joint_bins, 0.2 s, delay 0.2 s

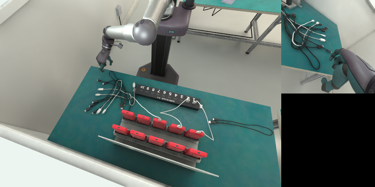R joints 1 86 -62 117 -38 -78 64, 390 -299 32, 9 -1 -100, 95 -30 9, 39, tips 14 10 116, 15 85 117, 6 43 74, -10 40 66, -21 39 59. Torso joints 747. Base. Camera 865 135 754, -42 -18 -89, -29 96 -6

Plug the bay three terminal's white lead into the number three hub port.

124 120 119 138 118 123 130 105 128 128 128 128 128 128 128 128 128 128 128 128 128 128 128 128 128 128 128
